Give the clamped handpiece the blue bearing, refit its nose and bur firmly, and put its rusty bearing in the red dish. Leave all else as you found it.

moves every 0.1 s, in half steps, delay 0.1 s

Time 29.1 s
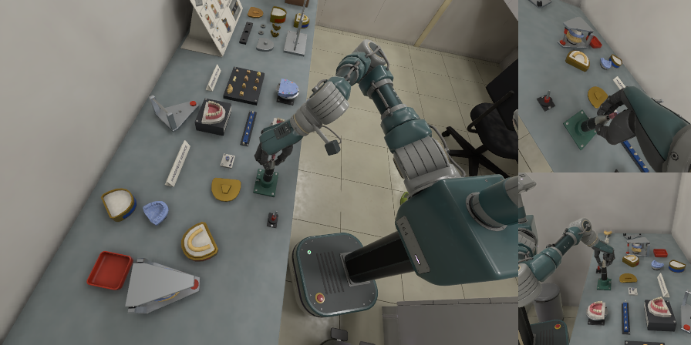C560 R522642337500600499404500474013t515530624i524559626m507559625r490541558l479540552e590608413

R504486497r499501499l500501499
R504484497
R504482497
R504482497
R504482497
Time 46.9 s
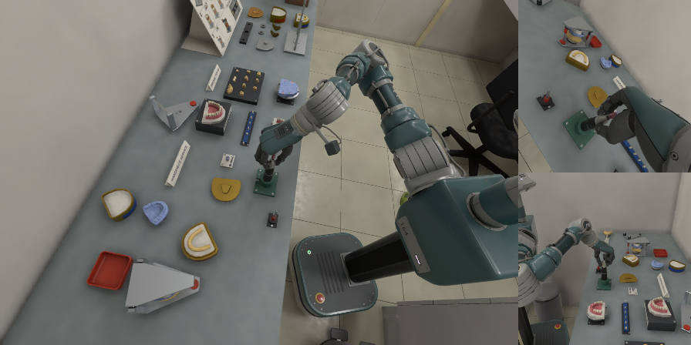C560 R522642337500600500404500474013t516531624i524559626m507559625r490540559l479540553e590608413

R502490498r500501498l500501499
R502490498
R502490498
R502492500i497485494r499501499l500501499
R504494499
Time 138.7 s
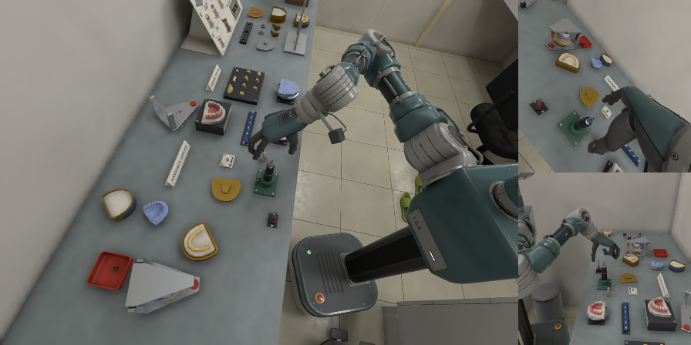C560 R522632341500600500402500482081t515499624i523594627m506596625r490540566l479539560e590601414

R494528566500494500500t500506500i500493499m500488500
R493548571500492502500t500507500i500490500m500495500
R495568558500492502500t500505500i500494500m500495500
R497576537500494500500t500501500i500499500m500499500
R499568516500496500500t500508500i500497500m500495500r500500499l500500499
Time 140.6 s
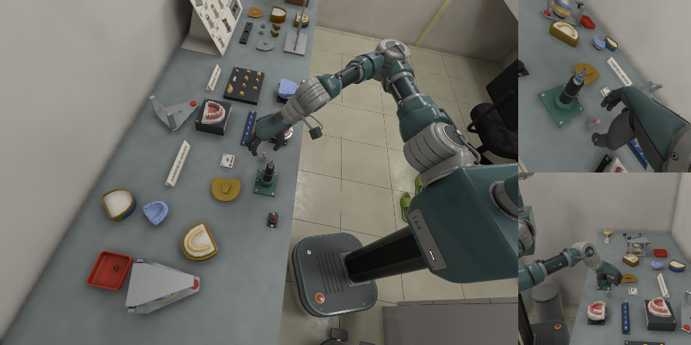C560 R520656359500600499403500474055t515512624i524582625m506582625r490540566l478539560e609608417

R504530497502500500500t500505500i500495500m500495500
R502540498t500504500i500495500m500495500
R502542498t500504500i500495500m500495500
R502538500t500504500i500495500m500495500
R502528500t500504500i500495500m500495500
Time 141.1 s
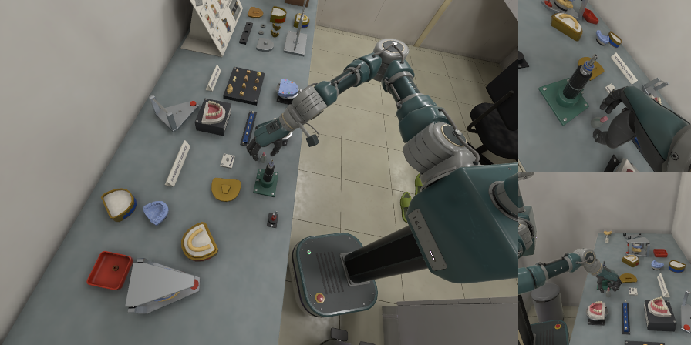C560 R520664358500600500403500474040t515519624i524574625m506574625r490540566l478539560e608607417

R502518498t500504500i500495500m500495500
R502510498t500504500i500495500m500495500
Rt500505500i500495500m500495500
R502502498t500505500i500495500m500495500
Rt500505500i500495500m501495500
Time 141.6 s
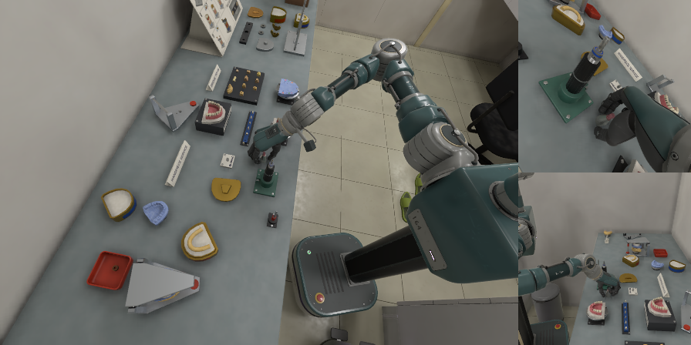C560 R520669359500600500403500474026t515525625i524566625m506566625r490540566l478539560e607607417

Rt500505500i500495500m501495500
Rt500506500i500495500m500495500
Rt500507500i500495500m500495500
Rt500502499i500495500m499500500
Rt500507498i500498499m500498499r500500499l500500499
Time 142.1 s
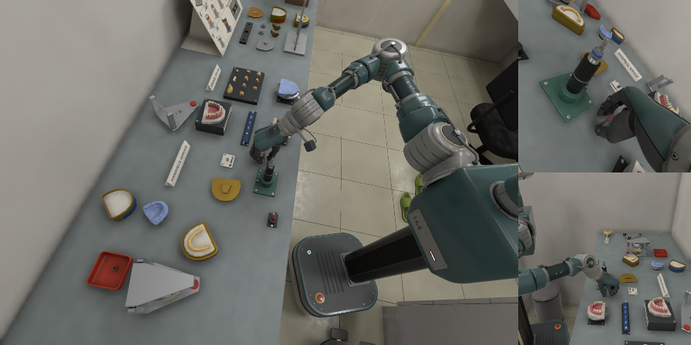C560 R521669358500600500403500474016t515528626i524559626m506560626r490540566l478539560e607607417

Rt501512496i499497498m500496497r500500497l500500498
R502502500t501516496i499496498m500494498l501500497
Rr500500497
Ri499494498m499494498r500500497l501501497
R502504498t501513497r500500497
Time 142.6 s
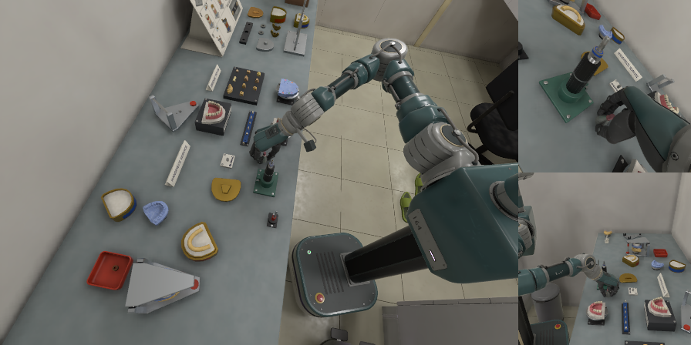C560 R521669359500600500403500474014t515530625i524559625m506560626r490540563l479539557e607607417

Rm500494497r500500497l500500498
Rr500500497l500500498
hold
Rr500501497l500501498
hold
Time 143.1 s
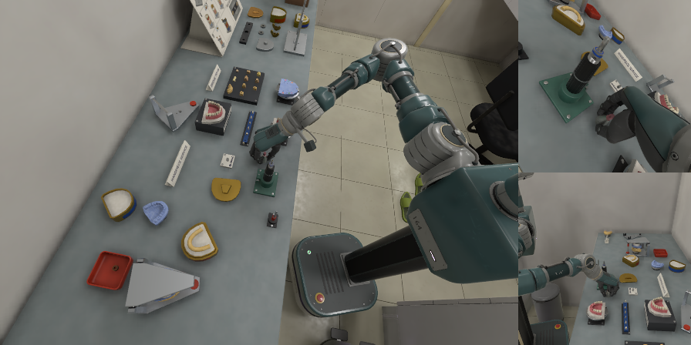C560 R521669358500600500403500474014t515530625i524559625m507560625r490540559l479540554e607607417

Rt502514496i498493498m499493497l500501498
R502496498t502515496r500501499
R502484498i498493497l500501499
R502460498m500492497r499502499
R504438497i499492497
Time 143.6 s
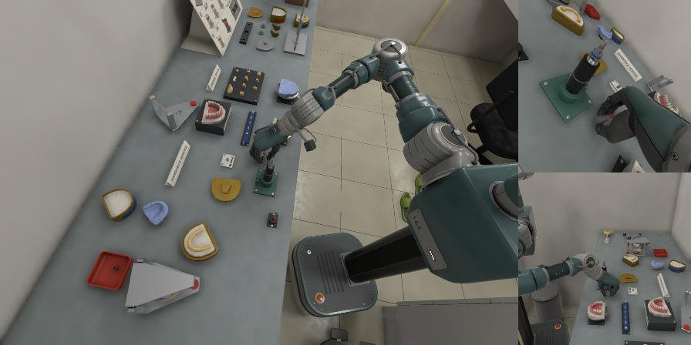C560 R520668358500600500403500474014t515530625i524559626m506559625r490541556l478542551e607607417

R504418497
R504404497500502500500
R502396491500504500500
R505398481500506500500
R508410458500506498500
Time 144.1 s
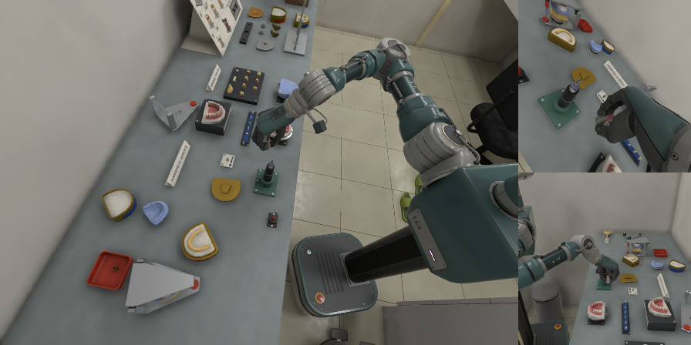C560 R521646358500600500403500476014t515530625i524559625m506559625r490543556l478542551e607607417

R511424437500506498500
R510450425500506500500
R510478425
R509500439502504500500
R508512456e469486487
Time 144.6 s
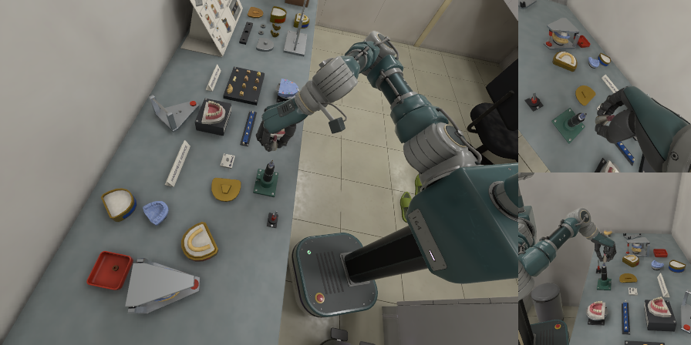C560 R522630343500600500402500481014t515530625i524558625m506559625r490543556l478542551e592602414

R505516475500502500500e489490496
R504516489
R504514497t500516495
R502510500
R502506498
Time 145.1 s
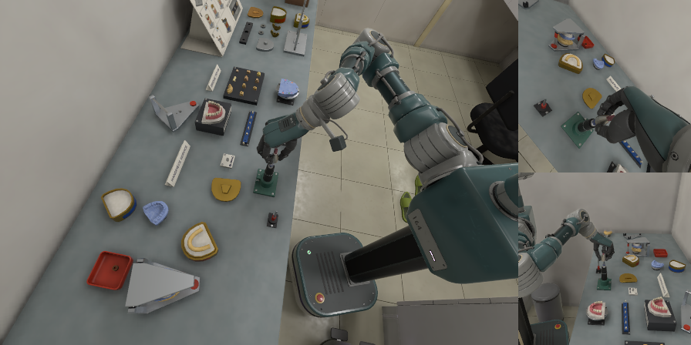C560 R523634337500600500402500482014t515530625i524558625m506559625r490543556l478542551e587600413

R502502498
hold
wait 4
R501500496
R499502494
Rt502515496m500492496
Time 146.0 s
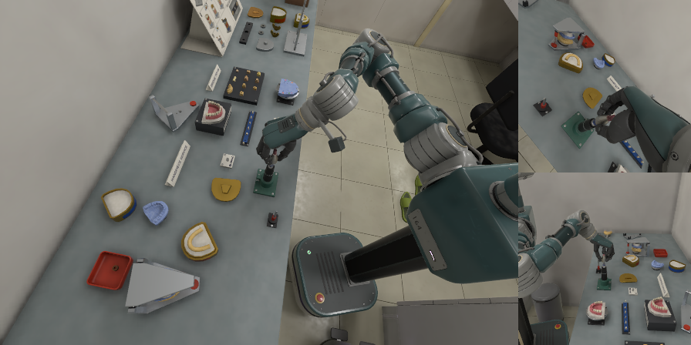C560 R523635337500600500402500482014t515530625i524558625m506559626r490543556l478542551e587600413

hold
R502498498
hold
hold
hold
hold
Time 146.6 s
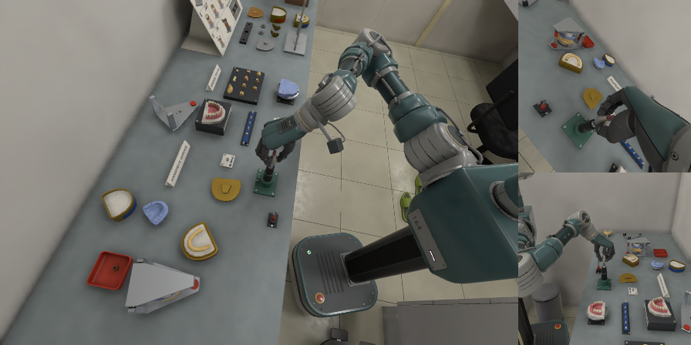C560 R523635336500600500402500482014t515530625i524558625m507559625r490543556l478542551e587600413

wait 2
R502500498
R502502498
R504502499500502500500
R504502499
R502502498
R502504498
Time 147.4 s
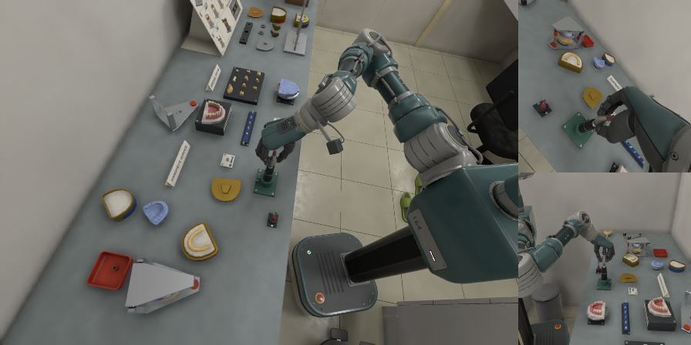C560 R523636337500600500401500483014t515530625i524558625m507559625r490543556l478542551e587600413

R502504498
hold
R504502497
hold
hold
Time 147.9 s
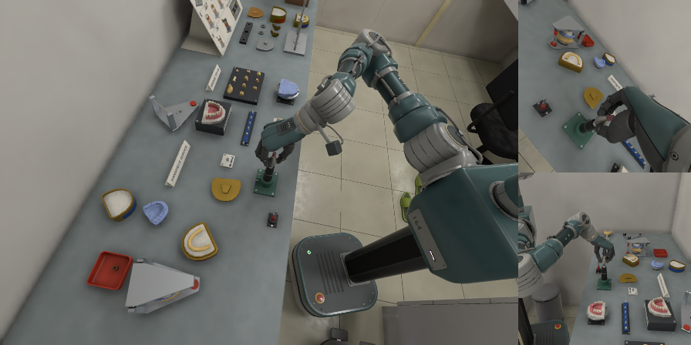C560 R523637336500600500401500483014t515530625i524558625m507559625r490543556l478542551e587600413

R502498500
hold
hold
hold
R502500500
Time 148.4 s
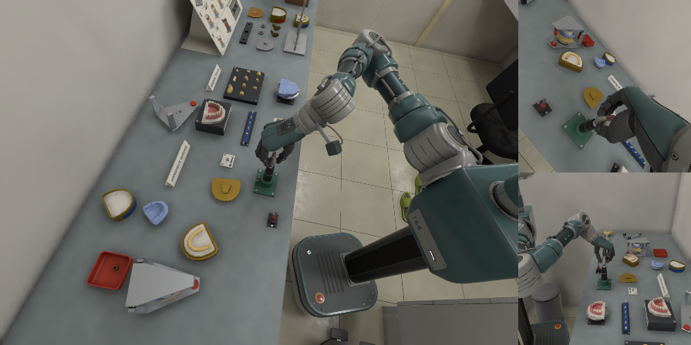C560 R523637337500600500401500483014t515530625i524558625m507559625r490543556l478542551e587601413

R503504504
R503506506
R502508502
R502510498
R502510498
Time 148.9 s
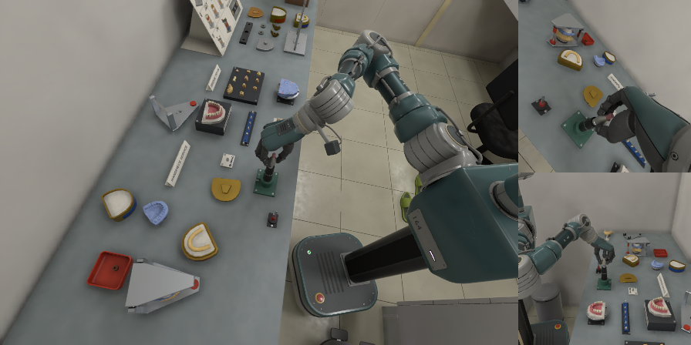C560 R523639338500600500401500483014t515530625i524558625m507559625r490543556l478542551e588601413

R504510497
R504512499
R502512500
R502510500
hold
